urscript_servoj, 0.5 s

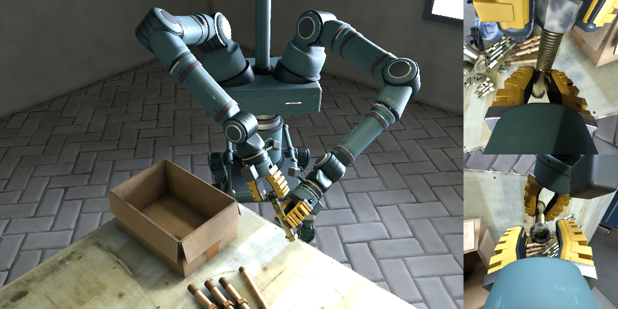R joints 18 60 32 97 107 -23 91, 635 -30 193, 32 38 -86, 44 75 50, 46. L joints 36 83 42 93 136 12 101, 659 6 121, 59 -69 -41, -79 -40 -47, 16. Torso joints 58. Camera 1517 -141 933, -82 1 -57, 3 100 -3
servoj([0.3103, 1.0424, 0.5609, 1.6883, 1.8758, -0.4044, 1.5857]) # right
rq_move(120) # right
servoj([0.6291, 1.4492, 0.7245, 1.6221, 2.3689, 0.2161, 1.7613]) # left
rq_move(207) # left
set_torso([0.058])

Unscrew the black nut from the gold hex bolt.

servoj([0.1793, 0.9858, 0.3759, 1.6894, 2.1138, -0.2913, 2.4518]) # right
rq_move(125) # right
servoj([0.6300, 1.4476, 0.7253, 1.6247, 2.3692, 0.2169, 1.7616]) # left
rq_move(234) # left
